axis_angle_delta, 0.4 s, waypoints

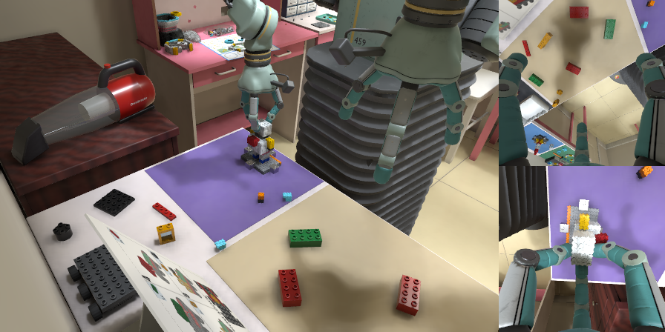R 386 -76 113, 0 10 -99, 95 -32 -3, 20, tips 0 -20 145, 17 11 145, -12 7 144. L 471 324 320, 0 0 -100, 0 -100 0, 142, tips 0 82 147, 71 -41 147, -71 -41 147. Base. Camera 860 542 577, -47 -64 -61, -82 57 2

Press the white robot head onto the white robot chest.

right position: 0.0 0.0 0.2; rotation: -0.75 0.64 -0.15 0.3; gripper: 0.5; thumb: 0.1 1.8 -0.9; index: -1.6 -2.1 -1.3; middle: 0.2 0.0 -0.1
left position: 0.0 0.0 0.0; rotation: 0.59 -0.81 -0.05 0.1
base: 0.0 0.0 0.0
